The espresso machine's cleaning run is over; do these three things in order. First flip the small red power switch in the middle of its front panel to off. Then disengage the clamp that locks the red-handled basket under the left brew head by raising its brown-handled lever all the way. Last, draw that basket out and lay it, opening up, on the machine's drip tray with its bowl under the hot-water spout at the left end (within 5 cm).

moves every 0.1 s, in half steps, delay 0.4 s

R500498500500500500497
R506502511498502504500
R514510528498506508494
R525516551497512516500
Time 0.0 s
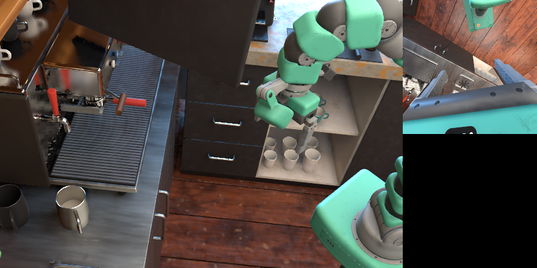C545 R554667421500600500565500424110e613610422

R529524571496518523493
R534526584496520527500
R533528592498520528493
R528526592497522530500
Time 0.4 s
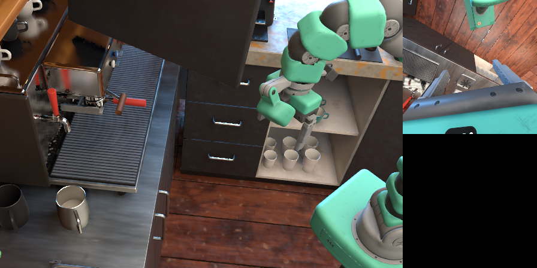C545 R557670427493600498561503421101e621609426

R520528595496522529492
R516526595496520529500
R510526599498520528492
R503522600498522528500
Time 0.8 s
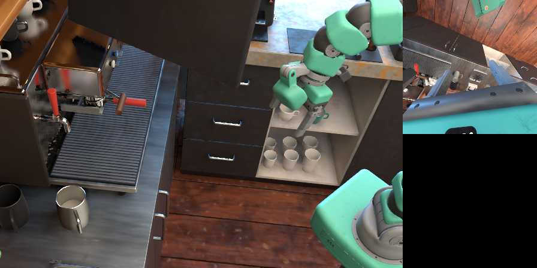C545 R563676444476597498548510413087e636611434

R498522600498522528492
R488522602496522527500e527534543
R484520603496522527491
R475520603498520528500
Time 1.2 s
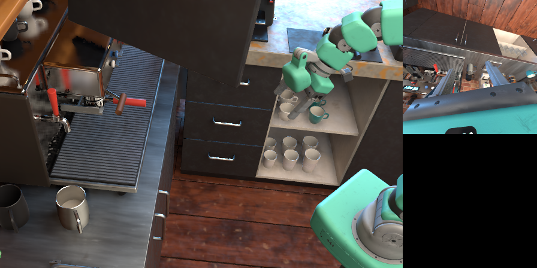C545 R566683466456590500531515406071e652617446

R468518600499520526491
R460516598497520525500
R452516597498520523492
R446512594498520523500
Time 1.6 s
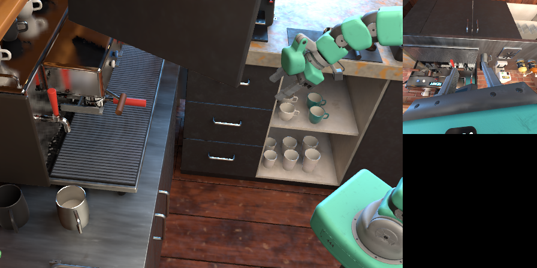C545 R563688488439579506512516402054e657625457

R440514589499518522491
R433512584499516522500
R426512580499516522492
R421510576501516518500
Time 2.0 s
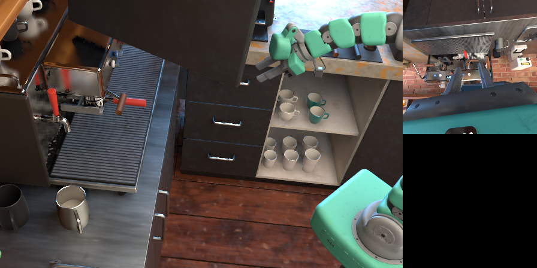C545 R554692509427567513495514401037e655633471

R418508568501514518493
R414508564499514517500
R412508563500514515495
R408508552500512513500
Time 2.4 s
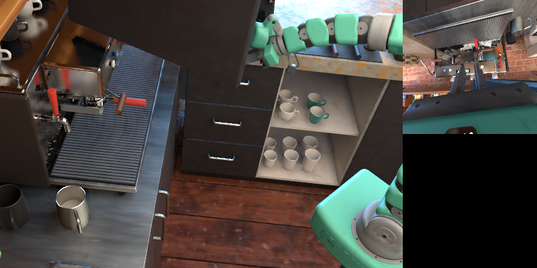C545 R539695528420557520483510402020e645641485

R407506550500512513494
R402506546501512512500
R403508539501510512500
R403510535500510509500
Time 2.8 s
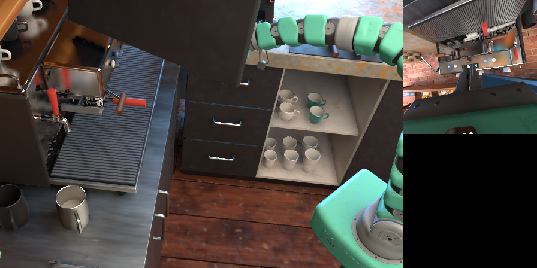C545 R520697542416548526473506404006e628650495

R405508534501510507500e388528484
R408506528501510507500e389524482
R416512525501508507500e400536483
R425506519502506505500e409536487
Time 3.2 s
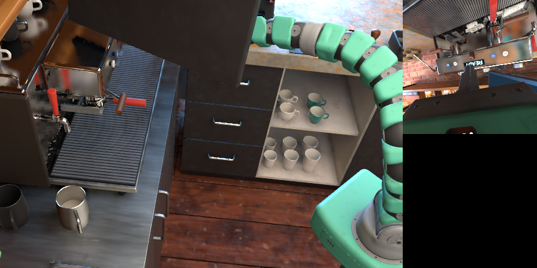C545 R497700552414542531467502406000e601662497

R441502515502506505500e428532489
R457500511
R478498505
R493498501501502503500
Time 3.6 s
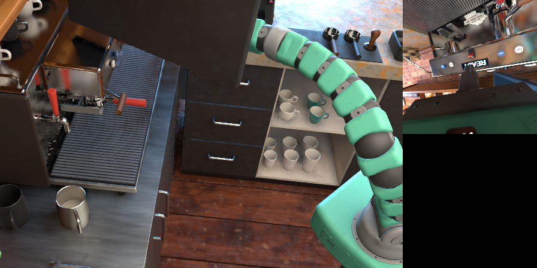C545 R479701556414538533464500407000e583667494

hold
hold
R483502508501500503500
R466502517503498503500
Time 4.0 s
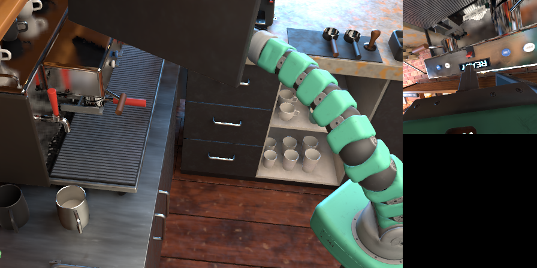C545 R472701558414536535462500408000e571672493

R452502524504496506500e451548515
R452498524503496508500e458540529
R454498528503498508500e458546529
R453504520503496508500e461562528
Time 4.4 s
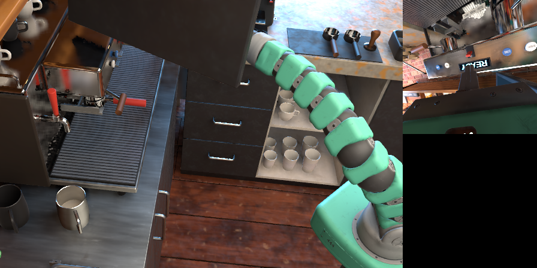C545 R469702559413535535462499407000e569674492

R467510516503496508500e472560522
R482518511e482550511
R492518503e488538501
R497522501501500503500e493528497
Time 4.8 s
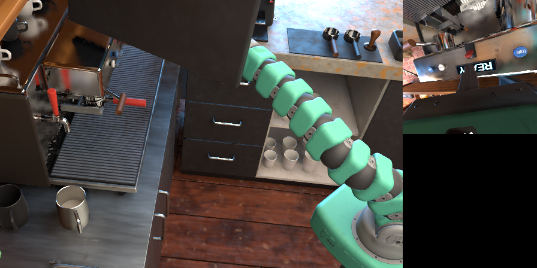C545 R458702564411531534465500406000e559684497

R502522501
R500522500
hold
R499504502
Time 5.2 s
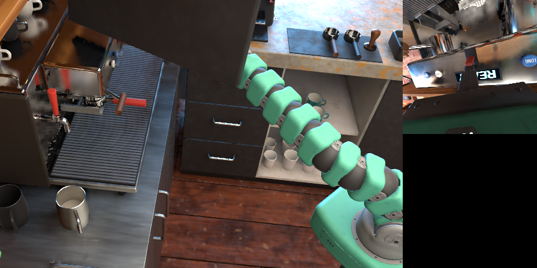C545 R454707566410528532466500406000e555694500

hold
R500498500
hold
hold
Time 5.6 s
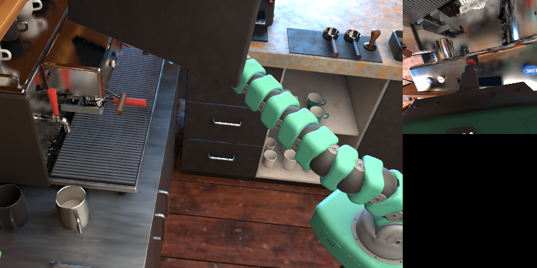C545 R455711566410528533466500406000e554698500

R500496500
hold
hold
hold
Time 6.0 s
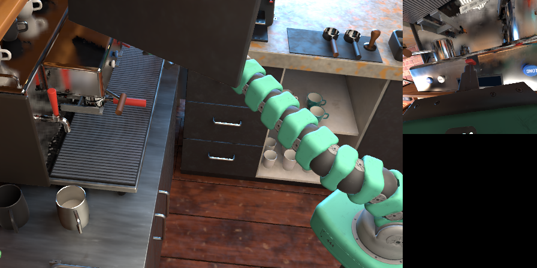C545 R455711566410528533466500406000e554698500

R523500497
R545506492500498500500
R553516476499492497500
R548532463499486493500
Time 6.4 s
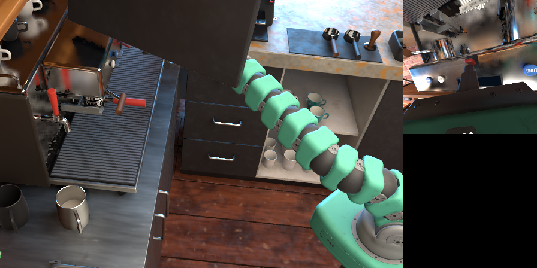C545 R454710566410528533466500406000e554698500

R534544441500478491500
R520554423499470488500e519516482
R510560415498466486500e519488493
R508558409498466486500e523460504
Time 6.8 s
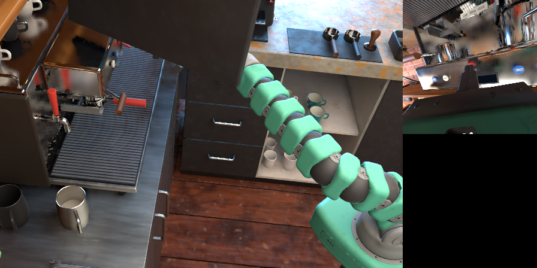C545 R464713562409528529470500405000e559699495

R502558404498466486500e525450512
R499552401500466487500e522448523
R496550399500468487500e511456525
R495550405500470487500e493478515
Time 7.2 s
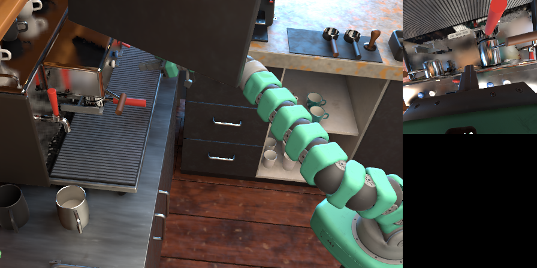C545 R468726546407536509491502400000e564701491

R481542425499476488500
R467530452499484493500
R454520477498490495500
R449508496
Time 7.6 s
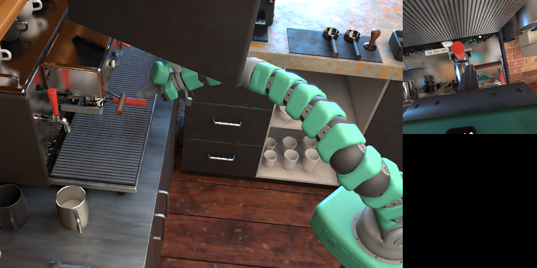C545 R467738525411544489513502401000e568691494

R460496501
R477480503
R490472502
R497470503
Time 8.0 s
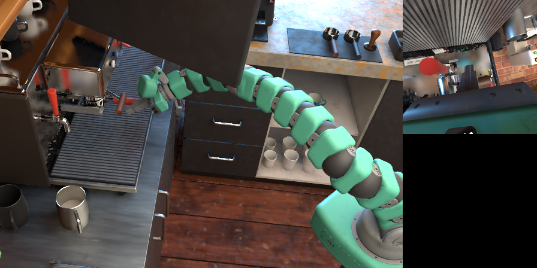C545 R458745516415549479524500403000e560695492

R497460501
R499456502
R499458502
R499458502
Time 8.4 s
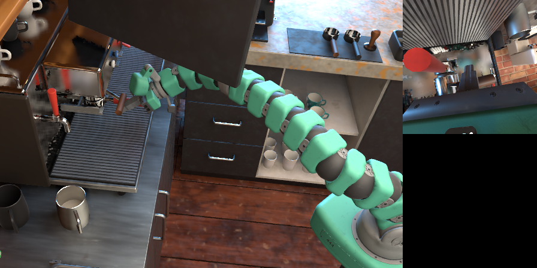C545 R454743516416549479524499403000e554698491

R499466502
R499476502503500503500
hold
hold
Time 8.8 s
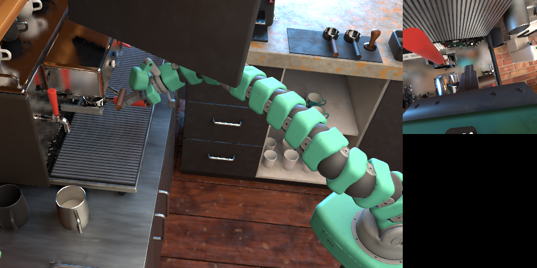C545 R454737516416549479524499403000e555694491

R499472502
R499466502
R499466502
hold
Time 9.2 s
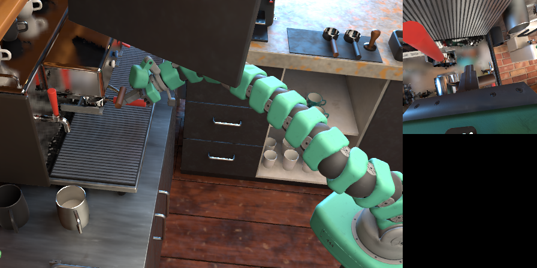C545 R454736516416549479524499403000e555693491

hold
R517476501
R534486502500502504514e537470506
R541498512495508502500
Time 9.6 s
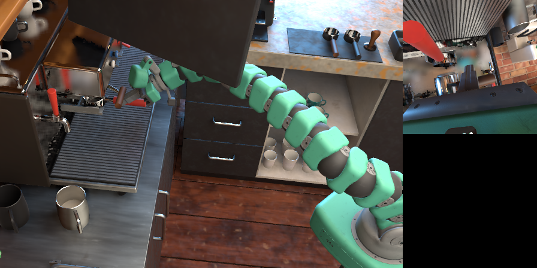C545 R454736516416550479524499403000e555693491

R529514529489514499533
R517512534487518499500
R511508543484524497524
R508506550482526496500
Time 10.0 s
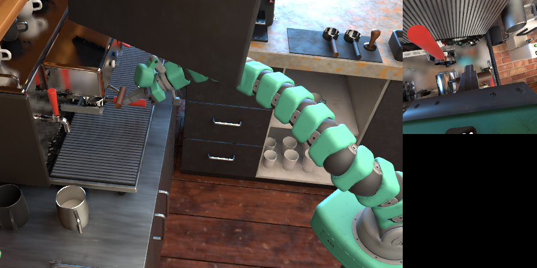C545 R459735517414548481520497402000e561689492

R508502545484524497509
R507500538487520499500
R506500525491514500500
R503498512496508500500
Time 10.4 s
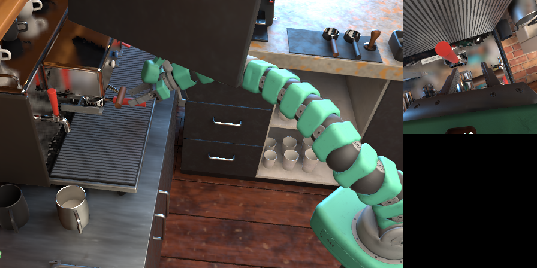C545 R462737525413547488506487401052e563689494

hold
hold
hold
R486512502
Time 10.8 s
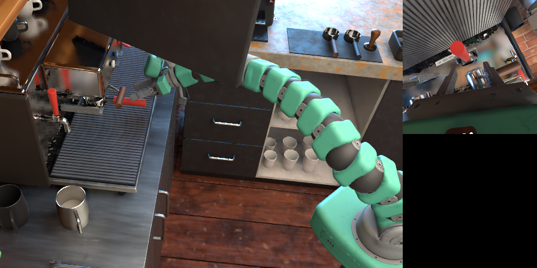C545 R463738532412547495493478403061e564690496

R472526503
R463536503
R464532501
R463528503
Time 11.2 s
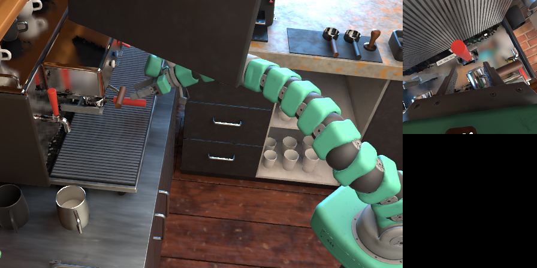C545 R463738532412547496493477403061e564689496

R466522502
R471510502
R475504502
R487502500
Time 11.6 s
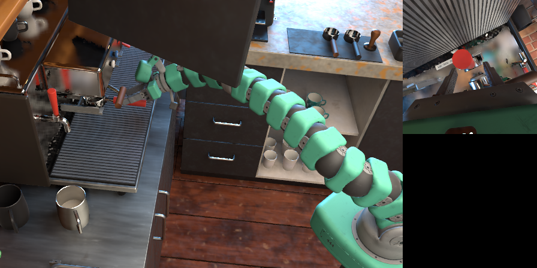C545 R455746533412548495493478403061e556699495

hold
hold
R500496500500502500460
R500496500500500500460
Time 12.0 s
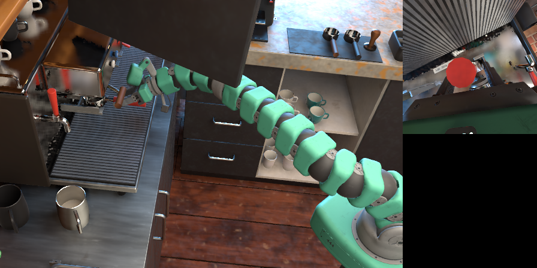C545 R449749533412548495493478403061e550707495

R500496500500500500460
R501498503500500500475
hold
hold
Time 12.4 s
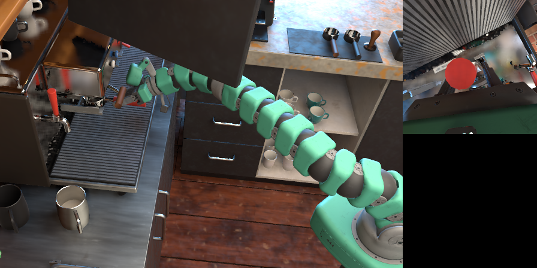C545 R448749533412547496493478403040e550708495

R517490501
R534484498e527458499
R548480496
R560484494
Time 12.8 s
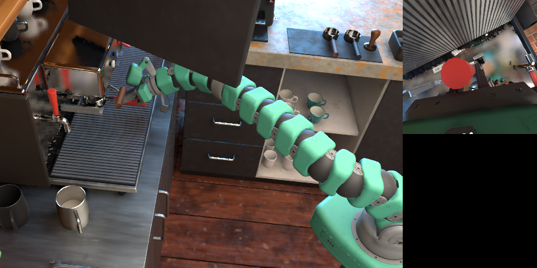C545 R448748533412547495493478403025e550708495

R568488491
R569492490
R559502481499498502500
R544504465e552474511
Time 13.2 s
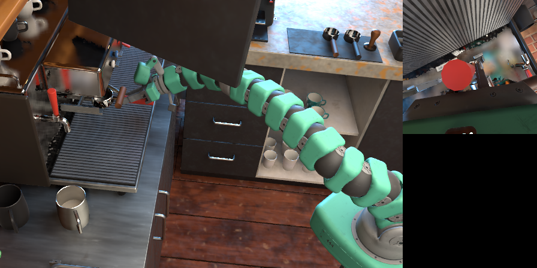C545 R459746533412548496492478403025e559698495

R520512446500496504500e538482504
R503522427e515498491
R486528415500496504500e498510479
R479532407499496506500e491518472
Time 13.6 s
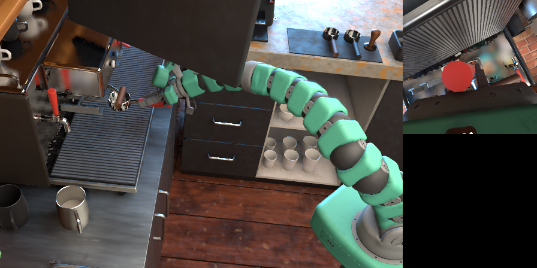C545 R470747530412547497492478403025e569692496

R476534403e485522465
R473534404499498506500e478530461
R466532412e471534454
R454532426500500504500e454534446
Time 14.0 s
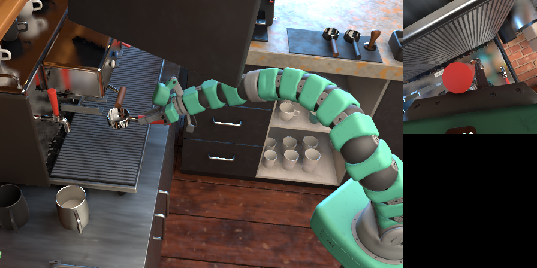C545 R470753514411546496493478403025e574690494

R440530439500504504500e437532440
R433528459500506504500e429536439
R427522478501508503500e425536437
R426518488501508503500e426538444
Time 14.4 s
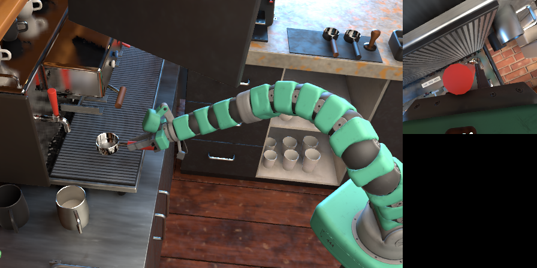C545 R462762494410543495494477403025e569695485

R439510494500506504500e445536457
R456502500500506504500e463528470
R478494501
hold
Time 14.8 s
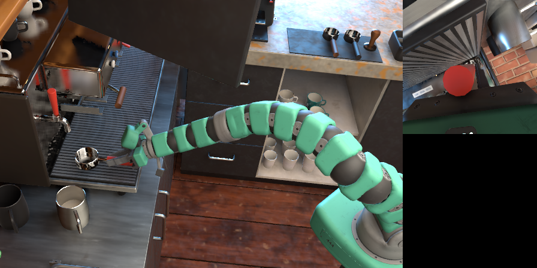C545 R446769485410543499490477403025e552702471

hold
hold
hold
R502494501500500504500
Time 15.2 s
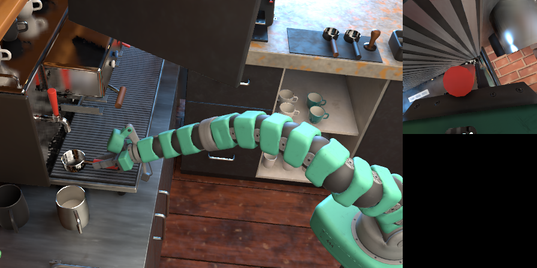C545 R437771484409542502487477403025e543707465

R502498501501500503500
R502504501500500500500
R501506503501500498500
R503508503499500497500
R502508501499500497500
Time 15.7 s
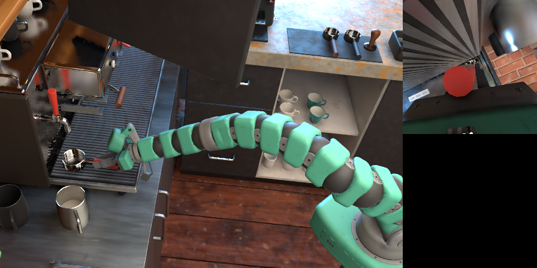C545 R437770485409541502487477403025e543707465

R503512499501500494500
R503510499500502491500
hold
hold
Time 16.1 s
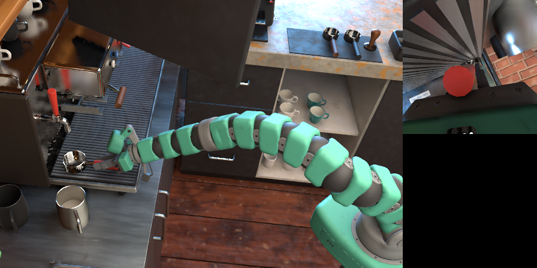C545 R438773485410543502487477403025e542708465

R500496500501500503500
hold
R500496500
hold
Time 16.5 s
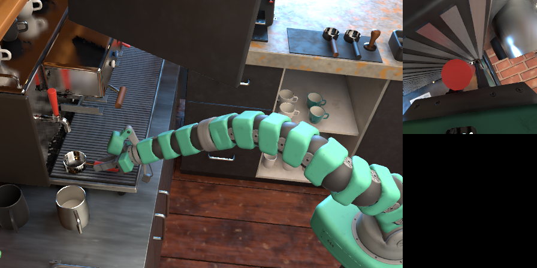C545 R438774485411545502487477403025e542708465

hold
hold
hold
R502496501501500503500
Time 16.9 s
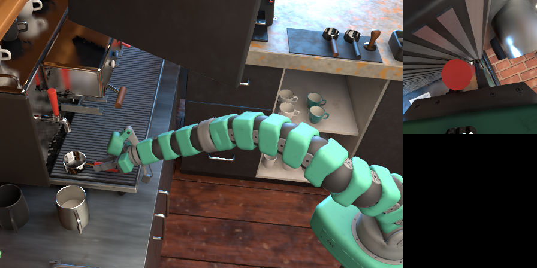C545 R438774484411545502487478403025e542708465

hold
hold
hold
R502496501
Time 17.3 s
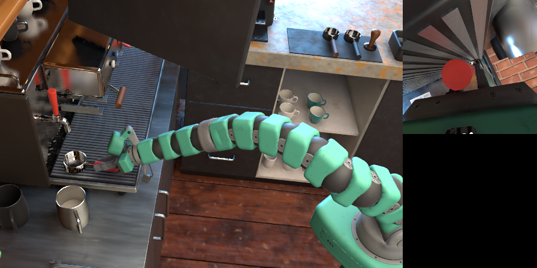C545 R438774485410544502487478403025e542708465

hold
hold
hold
R500498500500500500513
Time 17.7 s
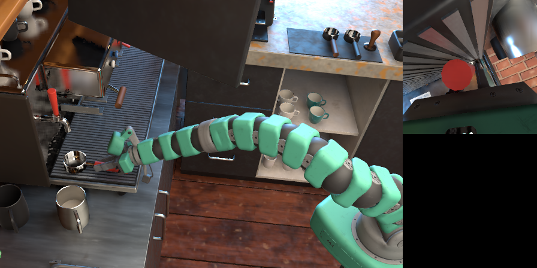C545 R438774485410544502487478403025e542709465

hold
hold
hold
R504496500500500500503
R521494498499500493500
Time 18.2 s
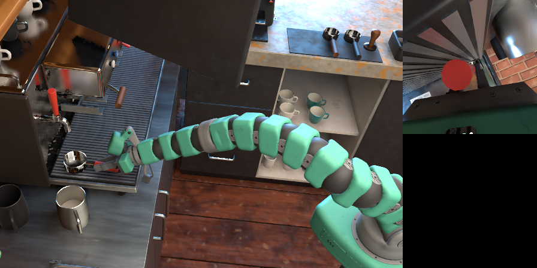C545 R438774485410544502486478403033e542709465

R537488497499500493510
R552480497500496496500
R565474492500494496523
R575466499500490496500
